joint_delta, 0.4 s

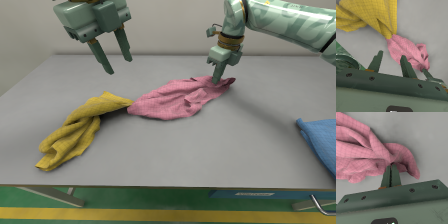R joints 123 24 -96 64 -116 111 -36, 691 -174 194, 0 3 -100, 65 -76 -2, 2. L joints 133 31 -81 94 150 -124 -20, 571 118 325, 8 -11 -99, 77 -62 14, 47. Torso joints 98. Base. Head 0 48. Camera 269 0 486, 67 0 -74, 0 -100 0

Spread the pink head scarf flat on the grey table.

R505506511489489501592498 L482407481441474525525500 B500500500
